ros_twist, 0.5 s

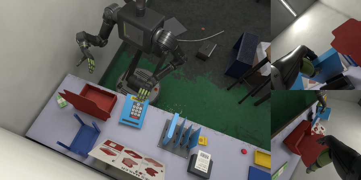R 449 -166 197, 87 12 -48, -14 99 0, 96, tips 15 -12 123, 21 106 124, 4 106 125, -13 107 122, -28 104 102. L 387 255 107, 97 15 -21, -21 -4 -98, 21, tips 16 -20 124, 21 -57 126, 4 -55 125, -12 -54 121, -27 -53 110. Base. Camera 840 538 1280, -38 -26 -89, -58 81 1

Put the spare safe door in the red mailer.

right_twist: {linear: {x: -0.001, y: 0.002, z: 0.001}, angular: {x: 0.00, y: 0.00, z: 0.00}}
right_gripper: {position: 0.096}
right_thumb: {thumb_x: 0.000, thumb_y: 0.000, thumb_z: 0.000}
right_index: {index_x: 0.000, index_y: 0.000, index_z: 0.000}
right_middle: {middle_x: 0.000, middle_y: 0.000, middle_z: 0.000}
right_ring: {ring_x: 0.000, ring_y: 0.000, ring_z: 0.000}
right_little: {little_x: 0.000, little_y: 0.000, little_z: 0.000}
left_twist: {linear: {x: -0.028, y: 0.002, z: 0.098}, angular: {x: 0.01, y: -0.06, z: -0.24}}
left_gripper: {position: 0.005}
left_thumb: {thumb_x: -0.001, thumb_y: -0.013, thumb_z: -0.005}
left_index: {index_x: -0.001, index_y: 0.007, index_z: -0.004}
left_middle: {middle_x: 0.000, middle_y: 0.004, middle_z: 0.000}
left_ring: {ring_x: 0.000, ring_y: 0.003, ring_z: 0.000}
left_little: {little_x: -0.001, little_y: 0.002, little_z: -0.002}
cmd_vel: {linear: {x: 0.000, y: 0.000}, angular: {z: 0.000}}
